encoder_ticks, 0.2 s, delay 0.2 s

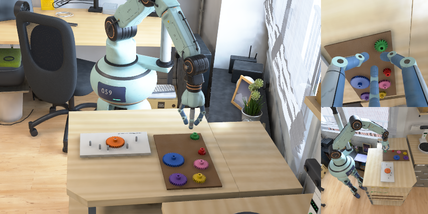R joints -53 42 87 -5 46 -19, 351 463 82, 3 3 -100, 26 97 4, 27, tips 0 -22 147, 19 11 147, -19 10 147. Torso joints 321. Base. Camera 1882 794 1042, -83 -25 -50, -32 94 6
1449,2523,3037,1996,2577,1827,27,0,-22,147,19,11,147,-19,10,147,321,0,0,2048

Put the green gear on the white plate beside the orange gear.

1427,2561,3017,1994,2560,1829,28,0,-22,147,19,11,147,-19,10,147,321,0,0,2048
